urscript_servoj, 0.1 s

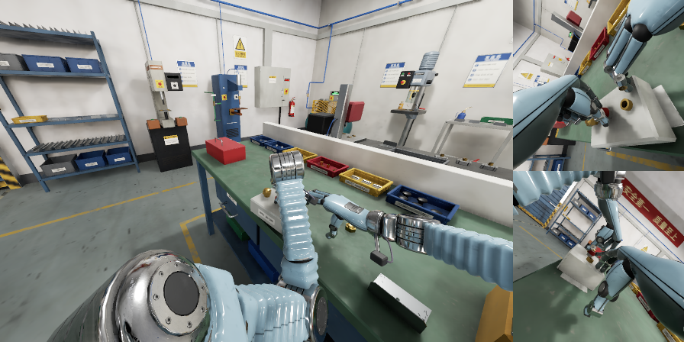R joints 109 10 -114 54 -141 -36 -112, 526 326 52, -3 38 -92, -7 92 38, 100, tips 16 31 126, 25 147 128, 7 148 127, -11 148 122, -28 151 106. L joints 53 3 46 127 -36 -104 -41, 479 451 90, -23 29 -93, -85 -52 5, 4, tips 19 -65 129, 17 -109 127, 6 -62 79, -10 -64 58, -22 -62 51. Torso joints 298. Camera 128 76 435, 50 75 -44, 83 -56 0
servoj([1.9020, 0.1685, -1.9881, 0.9499, -2.4595, -0.6208, -1.9608]) # right
rq_move(18) # right
set_thumb([0.016, 0.031, 0.126]) # right
set_index([0.025, 0.147, 0.128]) # right
set_middle([0.007, 0.148, 0.127]) # right
set_ring([-0.011, 0.148, 0.122]) # right
set_little([-0.028, 0.151, 0.106]) # right
servoj([0.9199, 0.0489, 0.8017, 2.2086, -0.6281, -1.8126, -0.7100]) # left
rq_move(246) # left
set_thumb([0.019, -0.065, 0.129]) # left
set_index([0.017, -0.109, 0.127]) # left
set_middle([0.006, -0.062, 0.079]) # left
set_ring([-0.010, -0.064, 0.058]) # left
set_little([-0.022, -0.062, 0.051]) # left
set_torso([0.298])

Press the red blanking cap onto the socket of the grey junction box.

servoj([1.9085, 0.1582, -2.0059, 0.9416, -2.4654, -0.6193, -1.9412]) # right
rq_move(25) # right
set_index([0.025, 0.147, 0.127]) # right
set_middle([0.006, 0.141, 0.129]) # right
set_ring([-0.011, 0.149, 0.122]) # right
servoj([0.9201, 0.0502, 0.8033, 2.2064, -0.6276, -1.8119, -0.7097]) # left
rq_move(249) # left
set_thumb([0.017, -0.068, 0.128]) # left
set_index([0.017, -0.108, 0.127]) # left
set_middle([0.007, -0.064, 0.079]) # left
set_ring([-0.009, -0.064, 0.064]) # left
set_little([-0.022, -0.061, 0.055]) # left
